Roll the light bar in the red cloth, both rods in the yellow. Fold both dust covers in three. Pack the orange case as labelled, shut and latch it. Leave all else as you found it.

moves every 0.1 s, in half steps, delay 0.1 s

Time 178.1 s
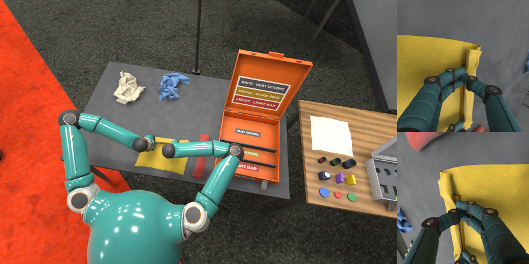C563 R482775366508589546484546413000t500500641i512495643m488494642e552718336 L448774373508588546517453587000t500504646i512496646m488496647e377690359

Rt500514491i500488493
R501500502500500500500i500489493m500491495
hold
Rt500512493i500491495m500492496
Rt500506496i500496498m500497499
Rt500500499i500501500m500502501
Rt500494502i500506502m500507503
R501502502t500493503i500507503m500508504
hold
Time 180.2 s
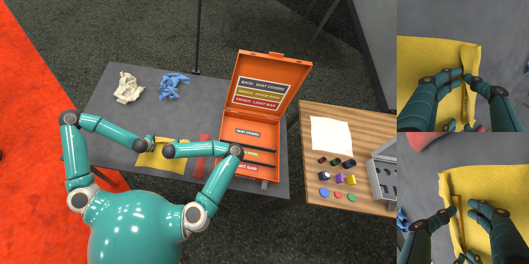C563 R482774366508588546483547413024t500478644i512519649m488518648e552718336 L448775372508588546517453587009t500513645i512487646m488488646e377690360

Rt500501501i500500499m500501499 Lt500503500i500497500m500496500
Rt500502501i500499499m500499499 L500498500
R500500500i500499499 Lm500501500
Rt500502500i500499499m500499499
Rm500498499
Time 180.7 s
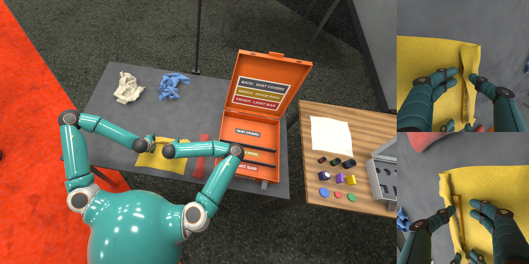C563 R482774366508588546483547413023t500480645i512519647m488519647e553718336 L448774372508588546517453587020t500519645i512482646m488482646e377690359

Ri500499500
Rt500501500
Ri500499500
hold
R500494500496500500500t500501501i500499500m500499500 L500494500495500503500
R500484500487500501500 L498482501486500504500
R501476502480500502500 L499474503479500503500
R502476503476500503500 L500474504477500505500
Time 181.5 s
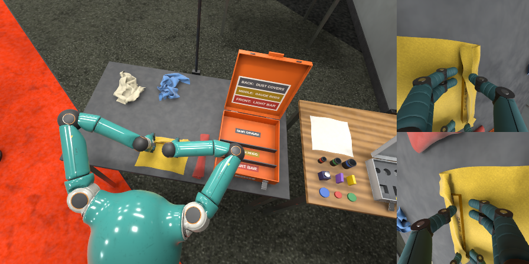C563 R482772366507590542483543411021t500480646i512518647m488518647e553717336 L448772372507591542518458589020t500519645i512482646m488482646e376689359

R504478507474500504500e502482496 L501476509477500505500e494490494
R506480513473500505500 L499480514474500504500e493496497
R506482517473500505500 L500482519473500505500
R506484522473500505500 L499486522473500505500
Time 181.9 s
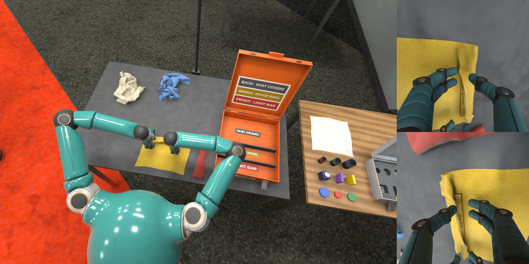C563 R483767368505597522482523404020t500481646i512518647m488518647e553713335 L448767374503597523518477596020t500519645i512482646m488482646e374688358

R507486524473500505500 L500486523473500505500
R507486524473500505500 L501486525472500503500
R506490517480500505500 L501490518479500503500
R503494510490500503500 L501496509489500502500
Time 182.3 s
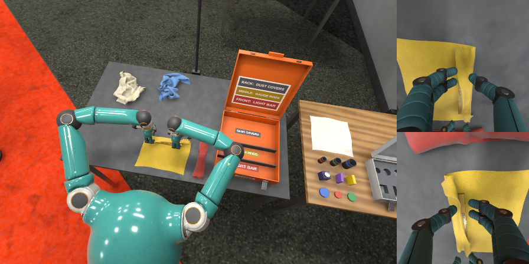C563 R485764372502600505481505402020t500481646i512518647m488518647e551714337 L448764378500600505519495598020t500519645i512482646m488482646e376690359

hold
hold
hold
hold
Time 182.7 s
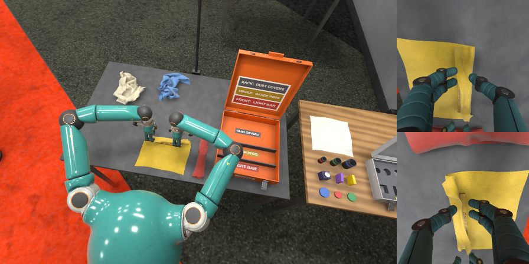C563 R485763373500600500481500402020t500481646i512518647m488518647e550714337 L448764379500600500519500598020t500519645i512482646m488482646e377691360

R510508508t500492500i500508500m500508500 L494506501t500509500i500491500m500491500
R522516517t500490500i500510500m500510500 L487512501t500510500i500490500m500490500
R527520521 L484516500
R527518521 L485516502
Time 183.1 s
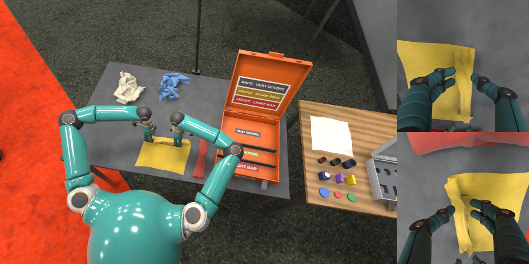C563 R487765374500600500481500402031t500475646i512523647m488523647e551715337 L447765379499600500519500598032t500525645i512476646m488476647e376692360

R523518519 L487516501
R518518515 L487516498
R512520509 L491520496
R508520505500500500500 L493522497
